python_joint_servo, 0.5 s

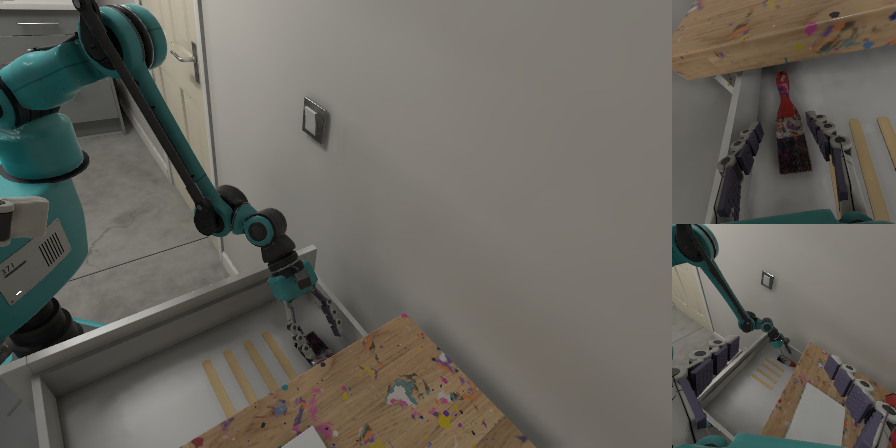R joints 40 13 98 62 105 77, 516 -288 555, 35 81 -46, 93 -36 8, 116. L joints -11 62 150 21 48 145, 753 -32 72, 59 -40 -70, -60 -80 -5, 65. Torso joints 189. Camera 764 -463 723, -4 78 -63, 98 15 13
right.servo_j([0.704, 0.223, 1.712, 1.081, 1.829, 1.338])
right.gripper.move(0.116)
left.servo_j([-0.200, 1.086, 2.626, 0.366, 0.842, 2.533])
left.gripper.move(0.065)
torso.move(0.189)

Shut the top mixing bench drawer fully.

left.servo_j([-0.087, 0.743, 2.590, 0.384, 1.020, 2.402])
left.gripper.move(0.000)
